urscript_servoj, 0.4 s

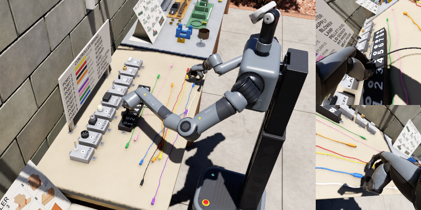R joints -27 60 -23 132 -2 -61 76, 391 -324 33, 2 0 -100, 93 -36 2, 10, tips 17 28 107, 26 65 109, 6 44 75, -13 41 67. L joints 40 36 -40 79 71 -52 -29, 662 116 61, 7 -8 -99, -54 84 -11, 1, tips 17 -38 123, 24 -58 125, 6 -53 123, -14 -43 56. Torso joints 742. Base. Camera 111 1420 1361, 21 -72 -66, -95 -31 3
servoj([-0.4649, 1.0548, -0.4004, 2.3016, -0.0369, -1.0673, 1.3260]) # right
rq_move(228) # right
set_thumb([0.017, 0.028, 0.107]) # right
set_index([0.026, 0.065, 0.109]) # right
set_middle([0.006, 0.044, 0.075]) # right
set_ring([-0.013, 0.041, 0.067]) # right
servoj([0.6992, 0.6352, -0.6984, 1.3804, 1.2470, -0.9057, -0.5100]) # left
rq_move(252) # left
set_thumb([0.017, -0.038, 0.123]) # left
set_index([0.024, -0.058, 0.125]) # left
set_middle([0.006, -0.053, 0.123]) # left
set_ring([-0.014, -0.043, 0.056]) # left
set_torso([0.742])
set_base([0.000, 0.000, 0.0000])

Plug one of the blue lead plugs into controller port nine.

servoj([-0.4447, 1.0339, -0.4274, 2.2802, -0.0565, -1.0690, 1.3273]) # right
rq_move(229) # right
servoj([0.6996, 0.6218, -0.7079, 1.3501, 1.2512, -0.9016, -0.5258]) # left
rq_move(255) # left
set_thumb([0.020, -0.055, 0.116]) # left
set_index([0.023, -0.046, 0.121]) # left
set_middle([0.006, -0.045, 0.119]) # left
set_ring([-0.013, -0.043, 0.057]) # left
